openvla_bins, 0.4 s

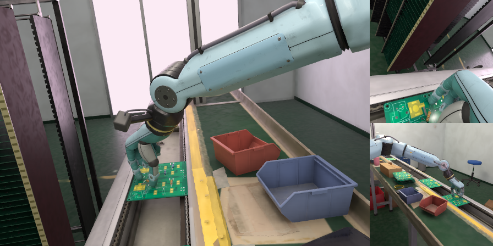R -87 121 609, 10 95 30, -72 -14 68, 18, tips 15 25 124, 15 71 125, 7 44 74, -10 41 65, -21 39 59. Camera 302, -10 -95 -30

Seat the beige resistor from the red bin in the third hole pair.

127 121 126 128 128 128 44 128 128 128 128 127 128 128 128 128 128 128 128 128 128 128
